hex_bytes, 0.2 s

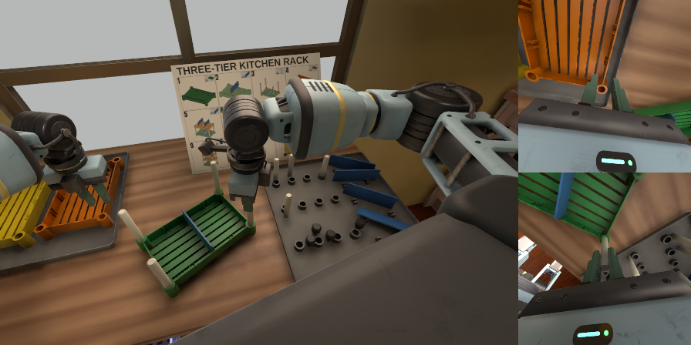R -22 423 324, 0 100 1, 16 -1 99, 14. L -405 473 372, 0 100 0, 97 0 24, 24. Base. Camera 546, 0 71 70, 100 0 0

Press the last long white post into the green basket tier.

800800800800800800FFF800800800800800800C72800800800
